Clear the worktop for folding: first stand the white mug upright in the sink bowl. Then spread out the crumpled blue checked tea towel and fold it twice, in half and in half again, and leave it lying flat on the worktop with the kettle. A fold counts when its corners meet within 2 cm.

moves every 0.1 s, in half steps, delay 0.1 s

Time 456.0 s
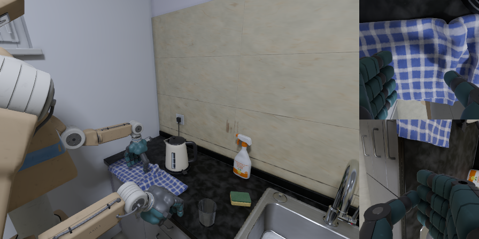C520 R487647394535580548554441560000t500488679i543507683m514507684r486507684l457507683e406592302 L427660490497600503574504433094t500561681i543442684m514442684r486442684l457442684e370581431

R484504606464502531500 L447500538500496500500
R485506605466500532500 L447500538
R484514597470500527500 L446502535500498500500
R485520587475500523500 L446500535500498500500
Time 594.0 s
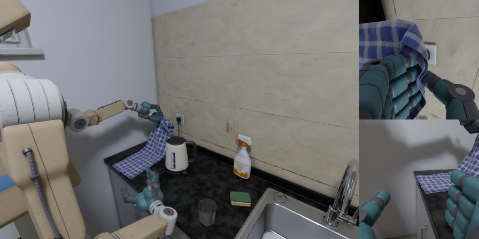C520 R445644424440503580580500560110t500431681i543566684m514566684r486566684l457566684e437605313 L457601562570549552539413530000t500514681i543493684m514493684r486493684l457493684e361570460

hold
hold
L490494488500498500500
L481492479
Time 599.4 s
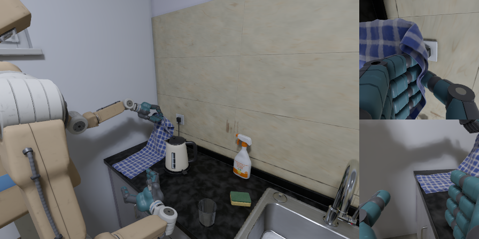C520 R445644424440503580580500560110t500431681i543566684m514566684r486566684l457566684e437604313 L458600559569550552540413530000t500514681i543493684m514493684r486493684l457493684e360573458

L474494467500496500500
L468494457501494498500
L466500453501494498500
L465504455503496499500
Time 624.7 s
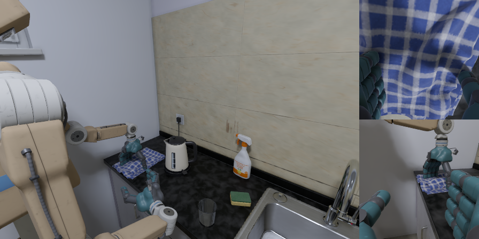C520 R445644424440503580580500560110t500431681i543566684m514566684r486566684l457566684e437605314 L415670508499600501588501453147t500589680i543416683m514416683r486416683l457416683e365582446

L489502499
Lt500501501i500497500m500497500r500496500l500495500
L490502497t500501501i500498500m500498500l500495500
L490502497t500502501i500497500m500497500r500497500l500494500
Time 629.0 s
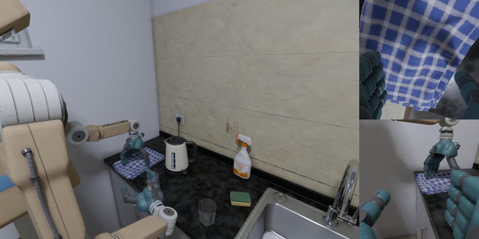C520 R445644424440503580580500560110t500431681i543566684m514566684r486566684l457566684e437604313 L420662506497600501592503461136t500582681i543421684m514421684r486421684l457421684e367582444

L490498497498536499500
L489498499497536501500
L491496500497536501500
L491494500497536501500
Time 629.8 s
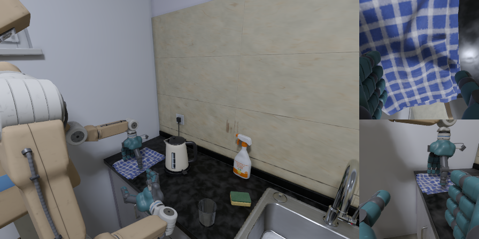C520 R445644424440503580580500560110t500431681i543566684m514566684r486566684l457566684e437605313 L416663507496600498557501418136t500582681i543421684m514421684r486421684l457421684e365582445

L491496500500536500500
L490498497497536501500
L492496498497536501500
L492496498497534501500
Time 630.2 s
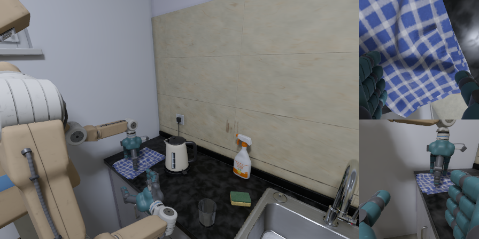C520 R445644424440503580580500560110t500431681i543566684m514566684r486566684l457566684e437604313 L415663507495600498532500405136t500582681i543421684m514421684r486421684l457421684e365582445

L491498500498528499500
L494504499498520499500
L495516497500512500500
L496520498
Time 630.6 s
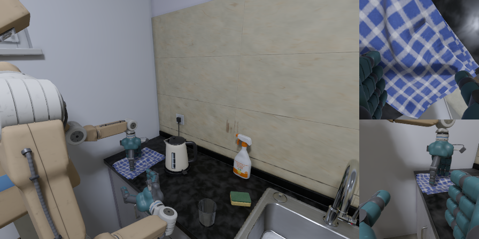C520 R445644424440503580580500560110t500431681i543566684m514566684r486566684l457566684e437604313 L413665507495600498515499401136t500582681i543421684m514421684r486421684l457421684e364582446

L499516497
L499510497500500500500
L497508496
L497506496
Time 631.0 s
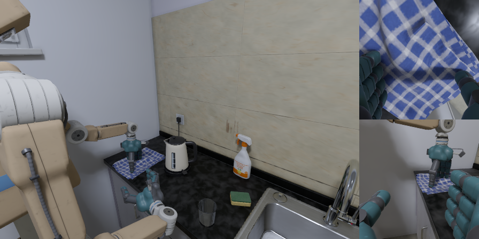C520 R445644424440503580580500560110t500431681i543566684m514566684r486566684l457566684e437605313 L413668507495600498515498401136t500582681i543421684m514421684r486421684l457421684e365581446

L497506496t500499500
L497504496t500495501i500501500m500501500r500501500l500501500
Lt500491502i500503501m500503501r500503501l500503501
Lt500491502
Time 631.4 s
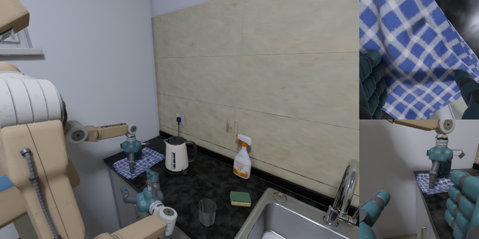C520 R445644423440503580580500560110t500431681i543566684m514566684r486566684l457566684e437604313 L414669507495600499515500401133t500580681i543421684m514421684r486421684l457421684e366581446

Lt500494501i500503500m500503500r500503500l500503500
Lt500498500i500501500m500501500r500501500l500501500
Lt500501500
hold
Lt500501500
L495502493t500503500i500499500m500499500r500499500l500499500
L496502491497502501500t500507499i500496500m500496500r500496500l500496500
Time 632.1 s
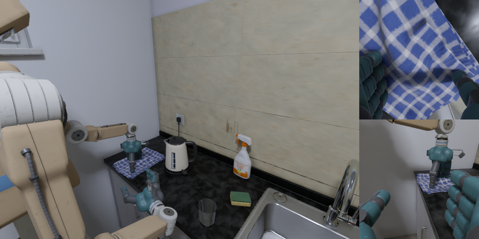C520 R445644424440503580580500560110t500431681i543566684m514566684r486566684l457566684e437605314 L414669507496600499515499401130t500578682i543422684m514422684r486422684l457422684e365581446

L497502489t500508498i500495499m500495499r500495499l500495499
L495502488t500509498i500495499m500495499r500495499l500495499
L494502490497502501500t500509498i500494499m500494499r500496499l500496499
L495502493t500509499i500494500r500496500l500496500
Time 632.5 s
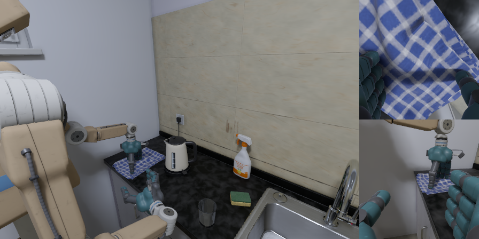C520 R445644424440503580580500560110t500431681i543566684m514566684r486566684l457566684e437605313 L414669506496600499514499401143t500585680i543417683m514417683r486417683l457417683e365582445

L495502493499502502500t500509499i500494500m500495500r500496500l500496500
L495502493i500495500m500496500
Li500496500m500497500
L496500495m500499500
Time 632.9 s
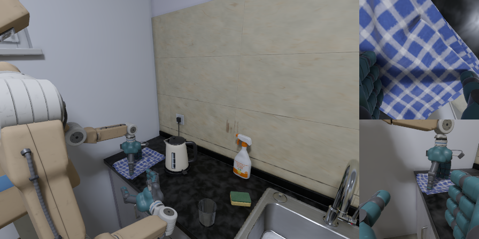C520 R445644424440503580580500560110t500431681i543566684m514566684r486566684l457566684e437605313 L413669505495600499513500401156t500594679i543412683m514412683r486412683l457412683e365583444

Lm500500501
Li500498500
L496500498497500501500t500494503i500502501m500503501r500503501l500503501
L498502499t500489504i500504501m500504501r500504501l500504501
L503502504t500484505i500506502m500506502r500506502l500506502
L506502505
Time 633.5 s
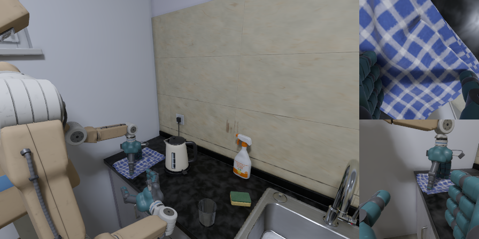C520 R445644423440503580580500560110t500431681i543566684m514566684r486566684l457566684e437604314 L414669506495600499513499401149t500589681i543415684m514415684r486415684l457415684e366581446

L509504509
L509504509t500494501i500502500m500502500r500502500l500502500
L509506509t500498501
L507506508t500501499i500499499m500499499r500499499l500499499
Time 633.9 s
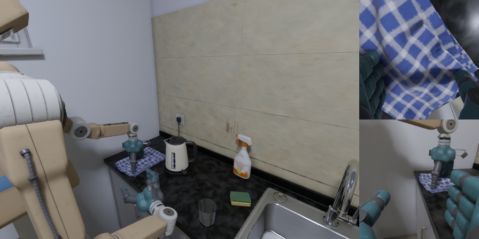C520 R445644423440503580580500560110t500431681i543566684m514566684r486566684l457566684e437605314 L417669509495600498513499401139t500583683i543418685m514418685r486418685l457418685e370575450

L505506507t500502499
L503506504t500502499
L498502499
L494496495t500501500
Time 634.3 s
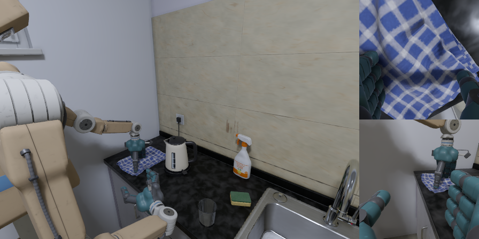C520 R445644424440503580580500560110t500431681i543566684m514566684r486566684l457566684e437605314 L419669512495600499513499401145t500587681i543416684m514416684r486416684l457416684e375569454

L493490492
L493482492t500501500i500499500m500499500r500499500l500499500
L493474492
L494472495t500503499i500497500m500497500r500497500l500497500
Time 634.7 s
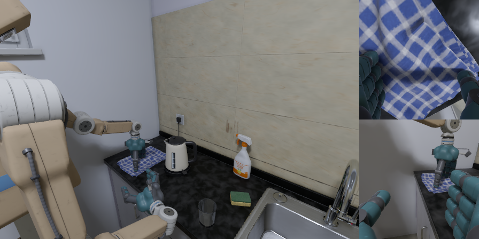C520 R445644424440503580580500560110t500431681i543566684m514566684r486566684l457566684e437605313 L419667511495600498513499401146t500588681i543416684m514416684r486416684l457416684e372573452

L494474495
L496480495t500502499
L497484496
hold
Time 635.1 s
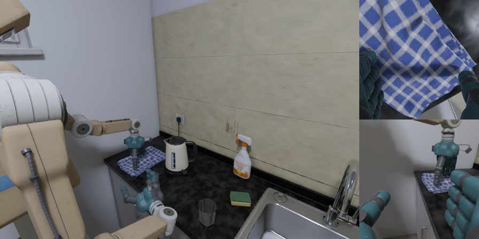C520 R445644424440503580580500560110t500431681i543566684m514566684r486566684l457566684e437605313 L419663511495600498513499401151t500590681i543413684m514413684r486413684l457413684e371575451

hold
hold
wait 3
L496494495
hold
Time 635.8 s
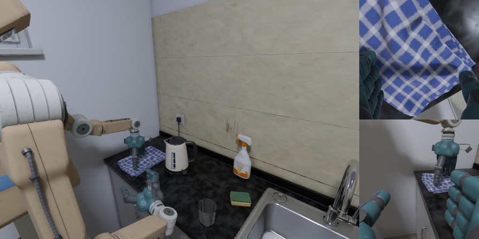C520 R445644424440503580580500560110t500431681i543566684m514566684r486566684l457566684e437604313 L419663511495600498513499401151t500590680i543413684m514413684r486413684l457413684e370575451

hold
hold
L488498492502502501500t500501500i500499500m500499500r500499500l500499500
L480498486504506500500
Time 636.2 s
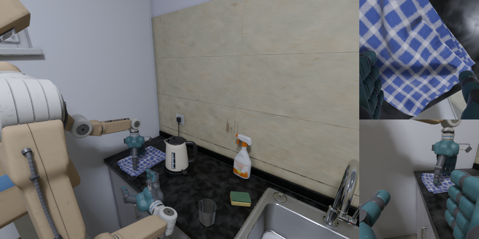C520 R445644424440503580580500560110t500431681i543566684m514566684r486566684l457566684e437604313 L418662511495600498513499401151t500590680i543413684m514413684r486413684l457413684e369576450

L472500476504508500500
L465502476504510500500
L469506477504510500500
L477510484
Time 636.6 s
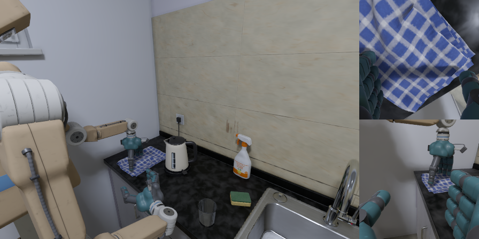C520 R445644423440503580580500560110t500431681i543566684m514566684r486566684l457566684e437605313 L412663507495600502506503400153t500591680i543412684m514412684r486412684l457412684e362586442

L488512492500502500500
L495512497500502500500
L497506496
hold
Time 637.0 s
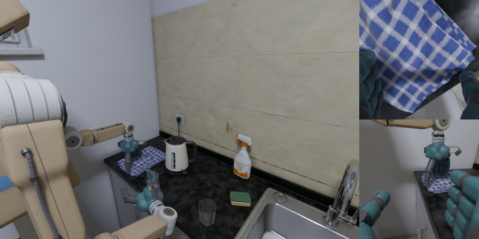C520 R445644424440503580580500560110t500431681i543566684m514566684r486566684l457566684e437605314 L410666506495600503504503400153t500591680i543412684m514412684r486412684l457412684e361587441

hold
hold
L498502499
L500508500
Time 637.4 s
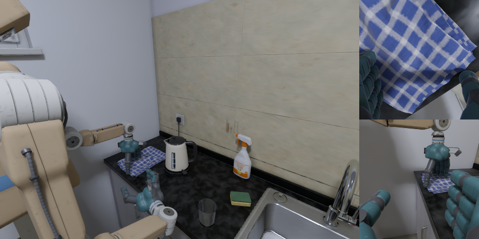C520 R445644424440503580580500560110t500431681i543566684m514566684r486566684l457566684e437604313 L410667505495600503504503400153t500591680i543412684m514412684r486412684l457412684e361587441

L500508500
L501506498
L499506497
L498506499
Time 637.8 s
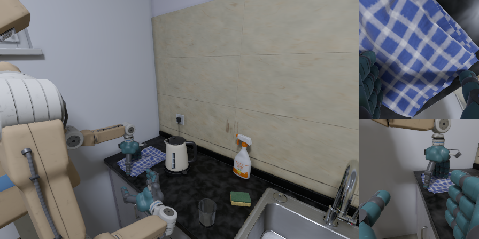C520 R445644424440503580580500560110t500431681i543566684m514566684r486566684l457566684e437605313 L411669506495600503504503400153t500591680i543412684m514412684r486412684l457412684e362586441

L498504499
L498504499
L497504496
L497504496
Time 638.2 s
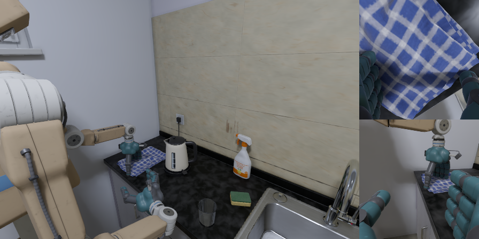C520 R445644423440503580580500560110t500431681i543566684m514566684r486566684l457566684e437604314 L411670506495600502504503400154t500592680i543412684m514412684r486412684l457412684e362586442

hold
Lt500498501
L497504496502498501500i500501500
Li500501500
L500504496502496501500i500501499
L500504496502494501500t500497501
L503504495502494501500
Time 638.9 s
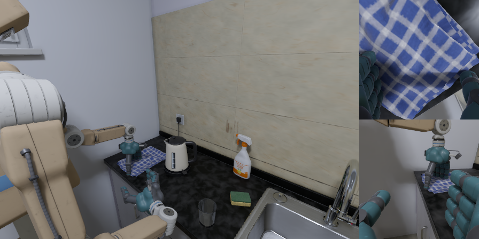C520 R445644424440503580580500560110t500431681i543566684m514566684r486566684l457566684e437605314 L411670506495600502505503400154t500592680i543412684m514412684r486412684l457412684e363585442

L503504495502494501500
L503504495500492500500
L501504494500492500500
L500502496502494501500
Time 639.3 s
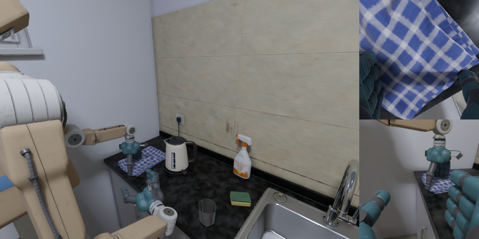C520 R445644424440503580580500560110t500431681i543566684m514566684r486566684l457566684e437605314 L412670506495600502510502401153t500591680i543412684m514412684r486412684l457412684e363585443

L500502496502494501500
L500504496i500501499
hold
hold
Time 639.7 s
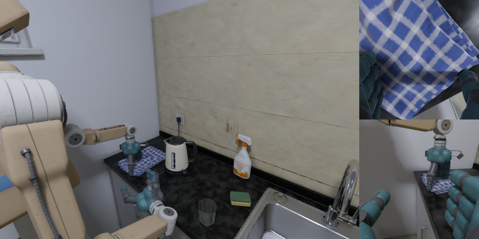C520 R445644424440503580580500560110t500431681i543566684m514566684r486566684l457566684e437605314 L413670505495600502512502401153t500591680i543412684m514412684r486412684l457412684e364584443

hold
L497494496
L497486496
L497478496
L497470496500498500500i500502500m500502500r500502500l500502500
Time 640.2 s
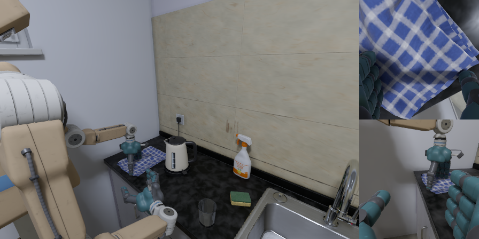C520 R445644424440503580580500560110t500431681i543566684m514566684r486566684l457566684e437605313 L413668505495600502513503401152t500590681i543412684m514412684r486412684l457412684e363585442

L496468495500496500500t500494502i500503501m500502501r500502501l500502501
L495470497500494500500t500499500i500501500m500501500r500501500l500501500
L490478497502486496500t500495501i500502500m500502500r500502500l500502500
L483486498503478495500t500490503i500504501m500504501r500504501l500504501
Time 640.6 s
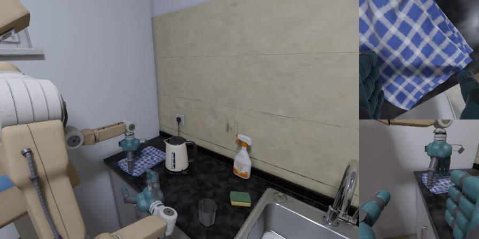C520 R445644423440503580580500560110t500431681i543566684m514566684r486566684l457566684e437604313 L412662505495600502517503401147t500587681i543414684m514414684r486414684l457414684e361587440

L478494495504472493500t500502499i500500499m500500499r500500499l500500499
L478496495502470492500
L478498495502470492500i500498499m500498499r500498499l500498499
L479496496504468493500
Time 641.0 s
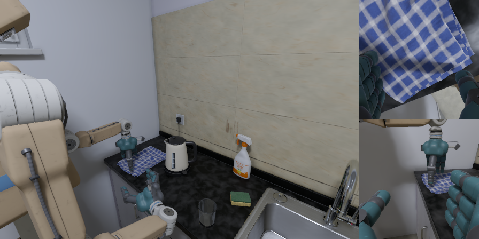C520 R445644424440503580580500560110t500431681i543566684m514566684r486566684l457566684e437605313 L408661504500600504538504408145t500586682i543415683m514415683r486415683l457415683e355591437

L480496494504470493500
L480496494504474493500
L486498497503482495500
L492498498502488496500
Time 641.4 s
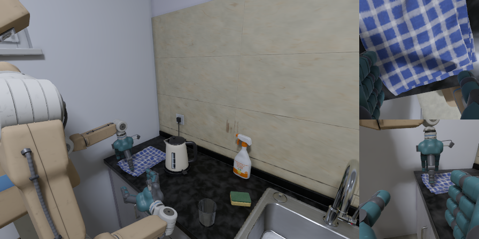C520 R445644424440503580580500560110t500431681i543566684m514566684r486566684l457566684e437605313 L404661504504600508557504418148t500588681i543414683m514414683r486414683l457414683e349594434

hold
hold
hold
hold
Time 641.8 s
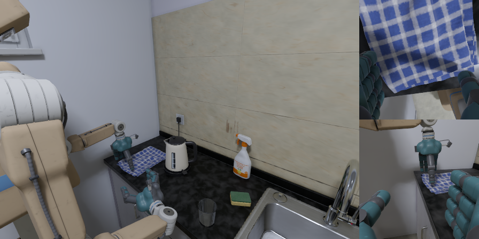C520 R445644424440503580580500560110t500431681i543566684m514566684r486566684l457566684e437605314 L404661504505600508560504420148t500588681i543414683m514414683r486414683l457414683e349595434

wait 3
L502502496497500496500
L502508492496500494500
L500512491496500494500
L502516492
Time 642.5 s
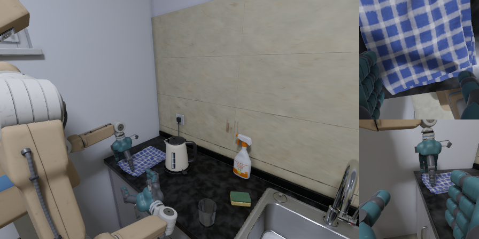C520 R445644424440503580580500560110t500431681i543566684m514566684r486566684l457566684e437605313 L404663503507600506560501420148t500588681i543414683m514414683r486414683l457414683e348595434

L500518496499502497500
L499516497
L498512499
L499508497
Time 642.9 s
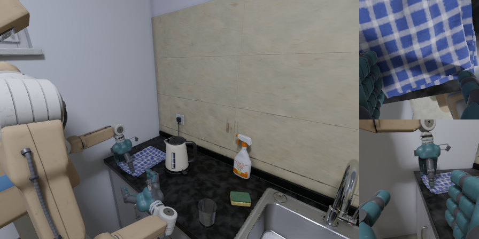C520 R445644424440503580580500560110t500431681i543566684m514566684r486566684l457566684e437605313 L405667503509599505559499419148t500588681i543414683m514414683r486414683l457414683e348595434

L499508497
L499506497
L499506497
L499508497t500503499i500498500m500498500r500498500l500498500
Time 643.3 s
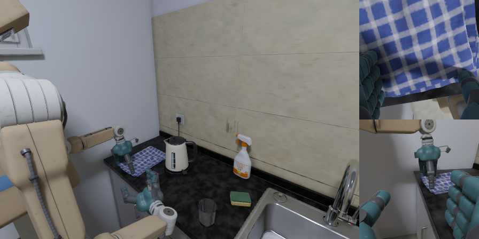C520 R445644423440503580580500560110t500431681i543566684m514566684r486566684l457566684e437604314 L405669502508599506559500419148t500588681i543414683m514414683r486414683l457414683e349595433

hold
L500506496i500498500m500497500r500497500l500497500
L498504495497498496500t500504500i500498501m500497501r500497501l500497501
L498504495
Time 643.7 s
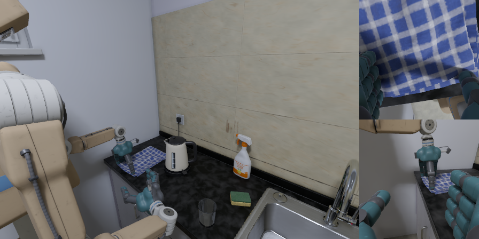C520 R445644424440503580580500560110t500431681i543566684m514566684r486566684l457566684e437605314 L405669502507600507560501420153t500590680i543411683m514411683r486411683l457411683e349595433

L498504495t500505500i500498500m500498500r500496500l500496500
L498504495t500502500i500499500m500499500r500497500l500497500
hold
hold
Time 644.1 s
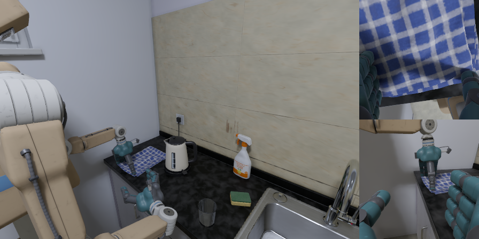C520 R445644424440503580580500560110t500431681i543566684m514566684r486566684l457566684e437605314 L406669502507600507560501420156t500595680i543407683m514407683r486407683l457407683e350595433

hold
L494502499496500495500t500496502i500502501m500502501r500502501l500501501
L493500501492500494500t500487505i500506502m500506502r500506502l500506502
L492500503t500476507i500510503m500510503r500510503l500510503
L490502502t500469507i500513504m500513504r500513504l500513504
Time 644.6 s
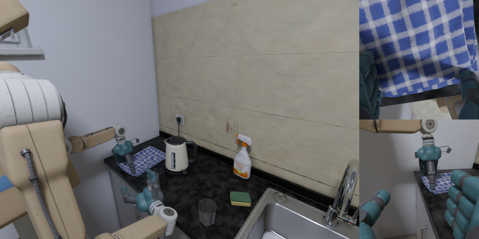C520 R445644424440503580580500560110t500431681i543566684m514566684r486566684l457566684e437605314 L405668503508600505560499420149t500586684i543411684m514411685r486411685l457411684e349594434

L494504499496502494500t500473505i500511503m500511503r500511503l500511503
L495506497t500480502i500509502m500509502r500509502l500509502
L496510495497500496500t500486500i500507501m500507501r500507501l500507501
L496512494501498498500t500490500i500507501m500507501r500507501l500507501
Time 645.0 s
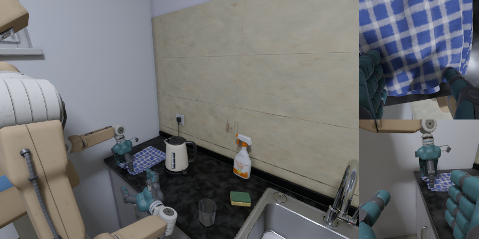C520 R445644423440503580580500560110t500431681i543566684m514566684r486566684l457566684e437604314 L405668503508600505560499420117t500562688i543420687m514420687r486420687l457420687e349594435

L497514492503498499500t500493499i500506500m500506500r500506500l500506500
L496516494504500502500t500496499
L496518494t500505498i500500499m500500499r500500499l500500499
L496518494502498501500t500519497i500493498m500493498r500493498l500493498
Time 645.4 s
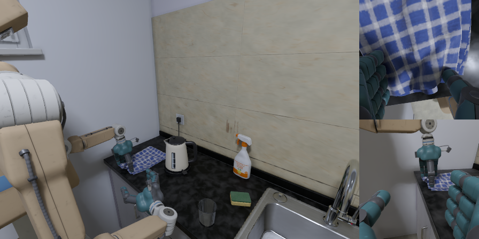C520 R445644423440503580580500560110t500431681i543566684m514566684r486566684l457566684e437604314 L405668503508599506559500419109t500559686i543425687m514425687r486425687l457425687e349594434

L496516494t500531494i500487497m500487497r500487497l500487497
L497516492t500527494i500492497m500492497r500492497l500492497
L498514490502498501500t500528492i500491498m500491498r500491498l500489497
L497510489t500520493i500496499m500496499r500495499
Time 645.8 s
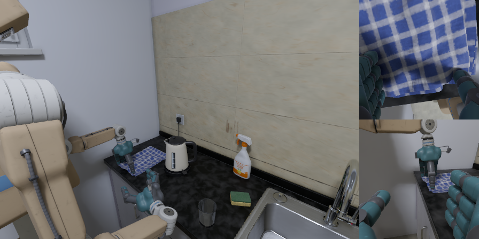C520 R445644424440503580580500560110t500431681i543566684m514566684r486566684l457566684e437605314 L406669503507599507560501420146t500586681i543414683m514414683r486414683l457414683e350595433

L496508491t500520494i500494500m500494500r500492500l500490499
L497506492t500515495r500496500l500492499
Ll500493499
Lt500498501r500501500
